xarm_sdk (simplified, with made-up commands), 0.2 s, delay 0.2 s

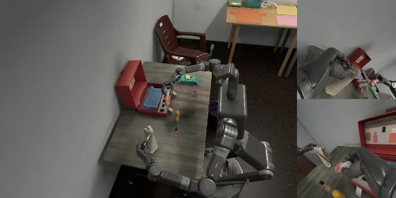R 472 -179 950, -16 84 -53, 97 23 7, 17, tips 16 31 124, 21 62 125, 4 63 124, -12 58 122, -28 60 109. L 530 301 957, -1 -100 -4, -100 1 0, 13, tips 14 -32 124, 21 -56 125, 2 -63 125, -13 -54 121, -28 -55 109. Base. Camera 248 1167 2257, 19 -68 -71, -97 -23 -4
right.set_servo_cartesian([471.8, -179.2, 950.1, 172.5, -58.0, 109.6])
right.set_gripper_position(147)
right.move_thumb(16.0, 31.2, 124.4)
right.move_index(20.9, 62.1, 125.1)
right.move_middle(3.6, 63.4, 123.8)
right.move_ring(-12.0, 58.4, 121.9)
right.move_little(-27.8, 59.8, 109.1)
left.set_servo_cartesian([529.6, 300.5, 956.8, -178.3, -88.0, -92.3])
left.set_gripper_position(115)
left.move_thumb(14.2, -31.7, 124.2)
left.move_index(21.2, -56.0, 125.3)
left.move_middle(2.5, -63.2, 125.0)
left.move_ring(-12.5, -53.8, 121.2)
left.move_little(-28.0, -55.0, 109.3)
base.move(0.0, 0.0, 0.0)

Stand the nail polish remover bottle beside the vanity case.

right.set_servo_cartesian([455.1, -197.8, 944.3, 174.4, -46.0, 113.7])
right.set_gripper_position(17)
right.move_thumb(17.0, 55.1, 115.4)
right.move_index(20.3, 49.3, 120.3)
right.move_middle(4.4, 53.6, 119.8)
right.move_little(-27.8, 59.7, 109.1)
left.set_servo_cartesian([529.6, 300.7, 956.9, -178.2, -88.0, -92.3])
left.set_gripper_position(0)
left.move_thumb(13.2, -55.5, 115.3)
left.move_index(20.5, -48.4, 122.4)
left.move_middle(4.3, -47.9, 118.2)
left.move_ring(-12.5, -54.6, 121.2)
left.move_little(-27.9, -55.0, 109.3)
base.move(0.0, 0.2, 0.0)
